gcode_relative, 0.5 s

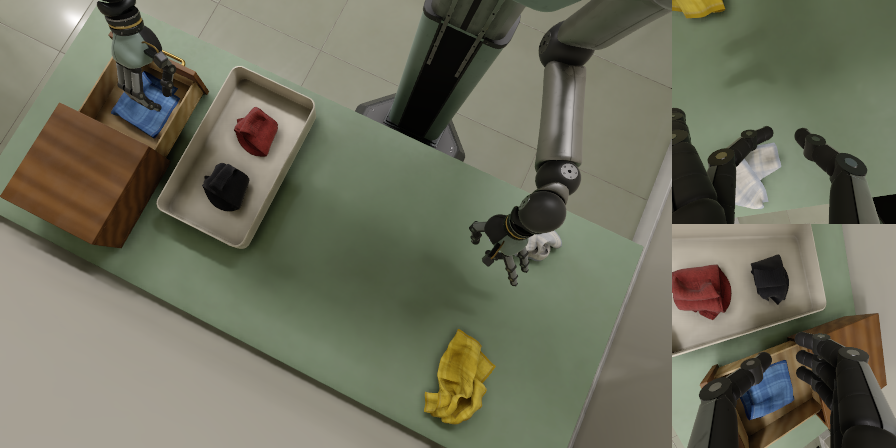R 452 -533 1013, 42 19 -89, 90 -18 39, 27, tips 0 -23 145, 23 21 146, 0 22 147, -23 21 146. L 396 281 880, 21 1 -98, -31 -95 -8, 24, tips 0 22 145, 23 -103 129, 0 -20 147, -23 -102 129. Base. Camera 622 -5 1783, -12 -6 -99, -46 89 0

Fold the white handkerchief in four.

T1 G91 G1 X-5.0 Y100.3 Z4.9 A9.7 B-4.1 C-4.0 S27.1
T2 G91 G1 X-10.8 Y11.2 Z-7.0 A-1.2 B3.2 C4.3 S24.2
